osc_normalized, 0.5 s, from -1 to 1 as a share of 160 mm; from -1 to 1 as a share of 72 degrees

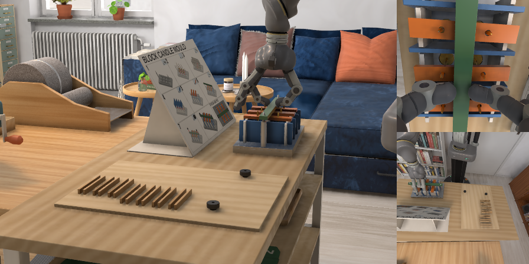R 522 -219 888, 4 1 -100, 99 16 5, 14, tips 0 -20 158, 30 94 176, 0 17 161, -30 95 176. Camera -26 1428 1264, 41 -87 -26, -90 -43 -1

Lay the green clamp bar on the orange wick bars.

[0.001, 0.005, -0.045, 0.000, 0.000, 0.000, 1.00, 0.000, 0.000, 0.000, 0.000, 0.000, 0.000, 0.000, 0.000, 0.000, 0.000, 0.000, 0.000]
